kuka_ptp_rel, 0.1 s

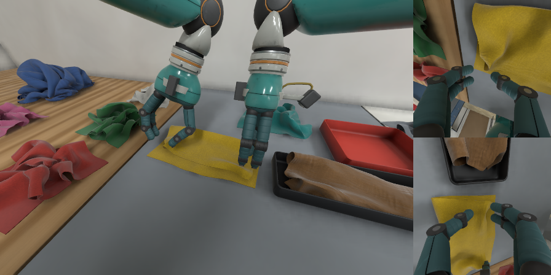R joints 74 40 -70 90 -87 88 79, 405 -85 41, -30 9 -95, -91 28 31, 30, tips 0 -24 145, 12 23 147, -12 23 146. L joints 92 25 -91 69 -87 96 -41, 457 98 48, -21 37 -90, -27 -91 -31, 30, tips 0 24 145, 12 -23 146, -12 -23 146. Torso joints 481. Base. Head 0 38. Camera 194 0 248, 79 0 -62, 0 -100 0

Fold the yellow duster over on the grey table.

R: PTP_REL {A1 0.02, A2 0.05, A3 0.03, A4 0.12, A5 0.03, A6 0.03, A7 0.09}
R: GRIP(30.4)
L: PTP_REL {A1 -0.01, A2 0.07, A3 0.00, A4 0.19, A5 0.00, A6 -0.01, A7 0.11}
L: GRIP(30.5)
